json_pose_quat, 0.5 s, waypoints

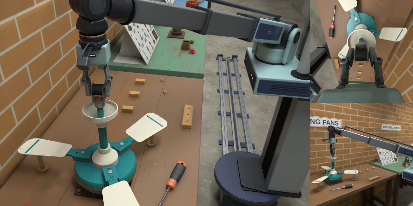R 683 729 1217, 0 0 -100, 99 11 0, 39. Base. Camera 448 1361 1601, 11 -83 -54, -99 -14 2
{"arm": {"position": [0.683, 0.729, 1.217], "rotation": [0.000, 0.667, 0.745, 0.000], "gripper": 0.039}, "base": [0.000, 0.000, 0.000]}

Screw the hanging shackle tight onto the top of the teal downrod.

{"arm": {"rotation": [0.000, 0.735, 0.678, 0.000], "gripper": 0.029}, "base": [0.000, -0.001, 0.000]}
